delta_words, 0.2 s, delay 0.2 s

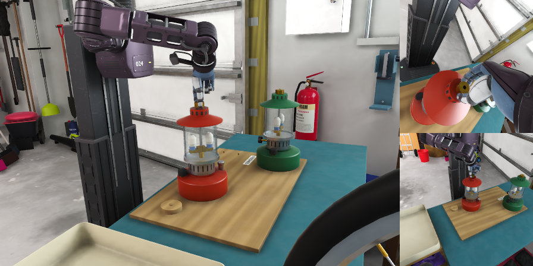R -8 169 900, 0 100 0, -6 0 100, 24, tips 12 20 105, 20 57 106, 5 57 105, -8 34 55, -18 33 50. Base. Camera 1281, -1 28 96, 100 4 0

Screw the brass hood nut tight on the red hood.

R left 1 tipnear 1 cw 37 close 16t501505499i499494499m500495500r500500500l500500500 B500500500
